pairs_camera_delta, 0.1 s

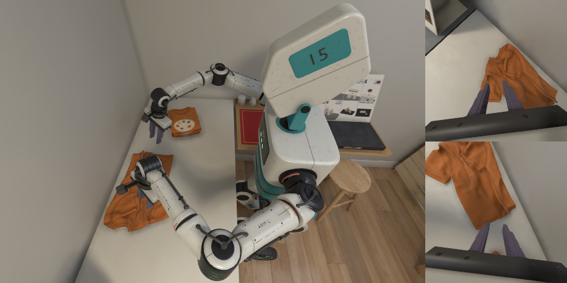R -286 -16 973, -29 63 72, -75 -61 23, 37. L -263 234 762, -30 61 73, -69 -66 28, 37. Base. Camera 1675, 1 -64 -77

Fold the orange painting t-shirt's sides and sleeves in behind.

R: position x=+9 y=+0 z=+3 rotation rx=+1.4 ry=-1.2 rz=-4.8 | L: position x=+11 y=+0 z=+4 rotation rx=+2.1 ry=-3.2 rz=-7.3 | base forward=+0 left=+0 turn_left=+0.0
